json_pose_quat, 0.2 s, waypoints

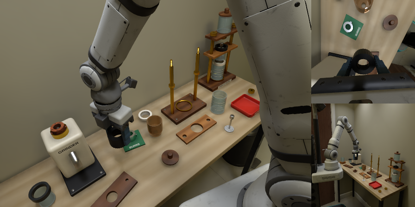R 408 261 147, 0 1 -100, -83 -56 -1, 58. Camera -11 274 608, 72 -24 -65, -37 -92 -7
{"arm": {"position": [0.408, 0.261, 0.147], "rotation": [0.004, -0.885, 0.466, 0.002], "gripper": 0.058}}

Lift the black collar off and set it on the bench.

{"arm": {"position": [0.401, 0.243, 0.103], "rotation": [0.004, -0.845, 0.534, 0.002], "gripper": 0.048}}
